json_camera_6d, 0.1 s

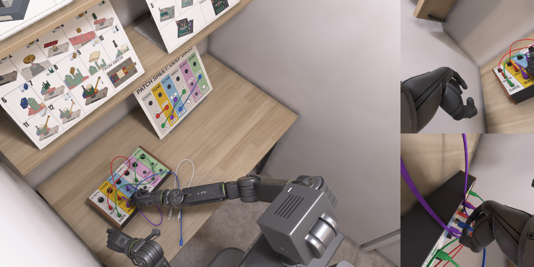R -278 249 1343, -70 -42 58, -70 57 -42, 1, tips 15 29 90, 15 47 91, 6 38 52, -9 36 46, -19 35 43. L -294 371 1135, -36 34 87, 82 55 12, 12, tips 14 -22 90, 14 -57 92, 5 -37 62, -8 -34 55, -18 -33 50. Base. Camera 2187, 6 -51 -86
{"right": {"position": [-0.278, 0.249, 1.343], "rotation": [0.151, 0.701, 0.697, -0.702, 0.573, -0.424], "gripper": 0.001, "thumb": [0.015, 0.029, 0.090], "index": [0.015, 0.047, 0.091], "middle": [0.006, 0.038, 0.052], "ring": [-0.009, 0.036, 0.046], "little": [-0.019, 0.035, 0.043]}, "left": {"position": [-0.294, 0.371, 1.135], "rotation": [0.440, -0.763, 0.474, 0.824, 0.552, 0.124], "gripper": 0.012, "thumb": [0.014, -0.022, 0.090], "index": [0.014, -0.057, 0.092], "middle": [0.005, -0.037, 0.062], "ring": [-0.008, -0.034, 0.055], "little": [-0.018, -0.033, 0.050]}, "base": [0.000, 0.000, 0.000]}

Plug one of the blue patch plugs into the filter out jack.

{"right": {"position": [-0.278, 0.247, 1.340], "rotation": [0.153, 0.701, 0.697, -0.702, 0.573, -0.423], "gripper": 0.000, "thumb": [0.019, 0.048, 0.079], "index": [0.019, 0.030, 0.079], "middle": [0.006, 0.037, 0.053], "ring": [-0.009, 0.036, 0.046], "little": [-0.019, 0.035, 0.043]}, "left": {"position": [-0.295, 0.371, 1.135], "rotation": [0.440, -0.763, 0.474, 0.824, 0.552, 0.124], "gripper": 0.012, "thumb": [0.014, -0.022, 0.091], "index": [0.014, -0.057, 0.092], "middle": [0.005, -0.037, 0.062], "ring": [-0.008, -0.034, 0.055], "little": [-0.018, -0.033, 0.050]}, "base": [0.000, 0.000, 0.000]}
